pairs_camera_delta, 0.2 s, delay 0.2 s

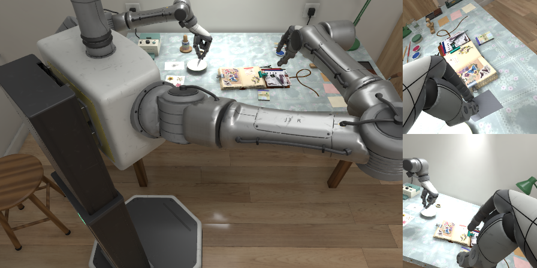R 252 -253 927, -33 41 85, 9 -88 46, 25, tips 14 23 135, 16 79 136, 7 47 80, -11 43 71. L -3 -369 1369, -13 78 61, -99 -8 -12, 0, tips 18 -47 132, 19 -57 136, 7 -48 68, -11 -46 60. Camera 1666, 0 -67 -75

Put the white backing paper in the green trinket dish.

R: position x=+0 y=+0 z=+0 rotation rx=+0.1 ry=-0.1 rz=+0.0 grip=-1 thumb thumb_x=+0 thumb_y=+0 thumb_z=+0 index index_x=+0 index_y=+0 index_z=+0 middle middle_x=+0 middle_y=-1 middle_z=+0 ring ring_x=+0 ring_y=+0 ring_z=+0 | L: position x=-5 y=-29 z=+53 rotation rx=+12.6 ry=-9.1 rz=+9.7 thumb thumb_x=-7 thumb_y=-17 thumb_z=-7 index index_x=+2 index_y=+22 index_z=-10 middle middle_x=+0 middle_y=+0 middle_z=+0 ring ring_x=+0 ring_y=+1 ring_z=+1
